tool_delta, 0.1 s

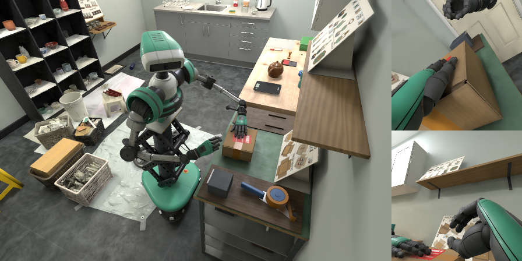R 94 914 911, 77 26 58, 48 -84 -25, 14, tips 15 32 124, 24 61 125, 6 61 126, -10 40 66, -22 39 60. L 247 1050 1095, -7 91 -41, 20 41 89, 30, tips 56 -104 75, 27 -144 96, 4 -154 101, -18 -145 97, -40 -123 85. Base. Camera 1930, -3 67 74, 100 4 0

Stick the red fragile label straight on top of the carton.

R498502498500499500499t500499501i500499500m500500499r500500500l500500500 L497503503499502504485t499500500i500504503m502506506r500502502 B500500500
